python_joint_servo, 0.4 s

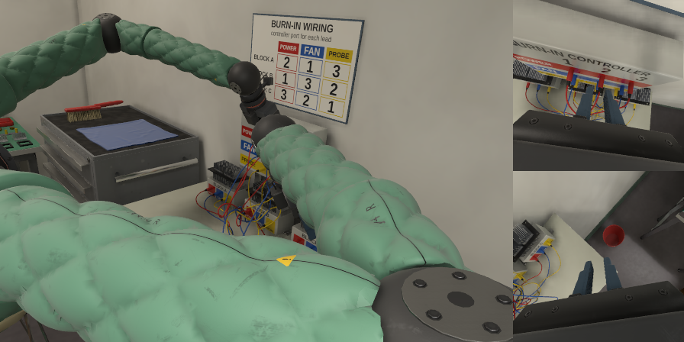R joints 126 75 -122 136 -107 87 -85, 595 -403 1089, 35 -24 -91, -57 -82 0, 20. L joints 111 25 -105 104 -108 74 -97, 838 -33 1150, 56 0 -83, 1 -100 0, 20. Torso joints 682. Base. Camera 69 -782 1476, 64 66 -39, 74 -67 6
right.servo_j([2.193, 1.305, -2.123, 2.380, -1.868, 1.526, -1.484])
right.gripper.move(0.020)
left.servo_j([1.931, 0.437, -1.825, 1.812, -1.887, 1.287, -1.685])
left.gripper.move(0.020)
torso.move(0.682)
base.move(0.000, 0.000, 0.000)

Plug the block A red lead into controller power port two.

right.servo_j([2.191, 1.303, -2.124, 2.377, -1.869, 1.524, -1.485])
left.servo_j([1.988, 0.573, -1.841, 1.998, -1.850, 1.366, -1.568])
